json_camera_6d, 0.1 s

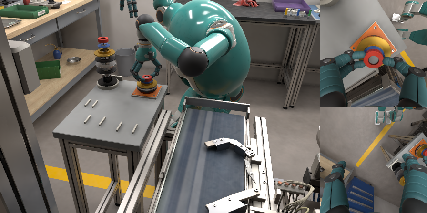R -156 -460 1339, 0 85 53, 47 47 -75, 126, tips 0 -75 146, 12 74 147, -12 74 147. L -56 -117 1187, 0 85 53, 85 -28 45, 34, tips 0 27 129, 12 -24 131, -12 -24 131. Base. Camera 597, 0 -85 -53
{"right": {"position": [-0.156, -0.460, 1.339], "rotation": [0.882, -0.248, 0.401, 0.472, 0.471, -0.746], "gripper": 0.126, "thumb": [0.000, -0.075, 0.146], "index": [0.012, 0.074, 0.147], "middle": [-0.012, 0.074, 0.147]}, "left": {"position": [-0.056, -0.117, 1.187], "rotation": [-0.528, -0.448, 0.721, 0.849, -0.278, 0.450], "gripper": 0.034, "thumb": [0.000, 0.027, 0.129], "index": [0.012, -0.024, 0.131], "middle": [-0.012, -0.024, 0.131]}, "base": [0.000, 0.000, 0.000]}

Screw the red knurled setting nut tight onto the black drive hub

{"right": {"position": [-0.157, -0.460, 1.339], "rotation": [0.882, -0.248, 0.401, 0.472, 0.470, -0.746], "gripper": 0.126, "thumb": [0.000, -0.075, 0.146], "index": [0.012, 0.074, 0.147], "middle": [-0.012, 0.074, 0.147]}, "left": {"position": [-0.057, -0.117, 1.187], "rotation": [-0.042, -0.534, 0.845, 0.999, -0.021, 0.036], "gripper": 0.019, "thumb": [0.000, 0.012, 0.123], "index": [0.012, -0.012, 0.126], "middle": [-0.012, -0.011, 0.126]}, "base": [0.000, 0.000, 0.000]}
